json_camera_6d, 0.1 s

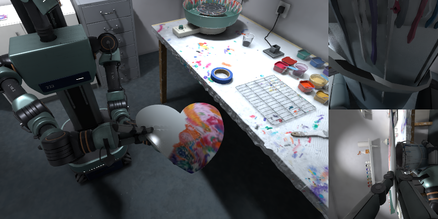R -46 50 572, 96 -21 20, 0 68 73, 0, tips 0 17 145, 12 32 158, -12 32 158. L 101 140 709, 96 25 -15, -29 71 -65, 94, tips 0 55 146, 12 -58 147, -12 -54 147. Camera 678, 0 -68 -73
{"right": {"position": [-0.046, 0.050, 0.572], "rotation": [0.296, 0.701, -0.649, -0.004, 0.680, 0.733], "gripper": 0.000, "thumb": [0.000, 0.017, 0.145], "index": [0.012, 0.032, 0.158], "middle": [-0.012, 0.032, 0.158]}, "left": {"position": [0.101, 0.140, 0.709], "rotation": [0.058, -0.663, -0.746, -0.286, 0.705, -0.649], "gripper": 0.094, "thumb": [0.000, 0.055, 0.146], "index": [0.012, -0.058, 0.147], "middle": [-0.012, -0.054, 0.147]}}

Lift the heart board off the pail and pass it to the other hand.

{"right": {"position": [-0.039, 0.059, 0.564], "rotation": [0.256, 0.712, -0.654, -0.008, 0.678, 0.735], "gripper": 0.000, "thumb": [0.000, 0.056, 0.110], "index": [0.012, -0.017, 0.145], "middle": [-0.012, -0.017, 0.145]}, "left": {"position": [0.133, 0.125, 0.722], "rotation": [0.059, -0.664, -0.746, -0.268, 0.709, -0.652], "gripper": 0.079, "thumb": [0.000, 0.039, 0.146], "index": [0.012, -0.049, 0.148], "middle": [-0.012, -0.039, 0.147]}}
